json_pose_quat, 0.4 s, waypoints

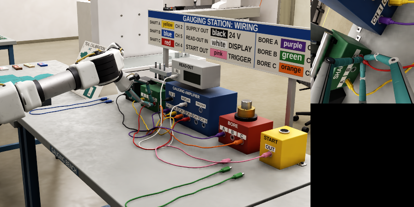R 787 207 899, 75 8 -66, -65 -7 -75, 6, tips 0 -4 196, 10 6 198, -10 7 198. Base. Camera 61 -1521 1447, 38 88 -28, 92 -40 -1
{"arm": {"position": [0.787, 0.207, 0.899], "rotation": [0.306, -0.677, 0.608, -0.279], "gripper": 0.006, "thumb": [0.000, -0.004, 0.196], "index": [0.010, 0.006, 0.198], "middle": [-0.010, 0.007, 0.198]}, "base": [0.000, 0.000, 0.000]}

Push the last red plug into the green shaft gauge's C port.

{"arm": {"position": [0.786, 0.207, 0.898], "rotation": [0.306, -0.676, 0.609, -0.279], "gripper": 0.031, "thumb": [0.000, 0.012, 0.188], "index": [-0.024, -0.013, 0.180], "middle": [0.023, -0.012, 0.181]}}
